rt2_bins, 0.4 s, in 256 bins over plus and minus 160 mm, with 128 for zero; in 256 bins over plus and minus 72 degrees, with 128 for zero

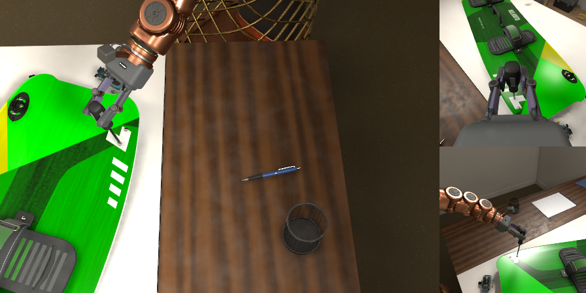R 755 305 225, 86 0 -51, 4 -100 6, 26. Camera 954 838 1082, -32 -33 -89, -69 72 -1

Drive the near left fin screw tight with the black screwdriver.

0 128 129 128 132 129 158 252
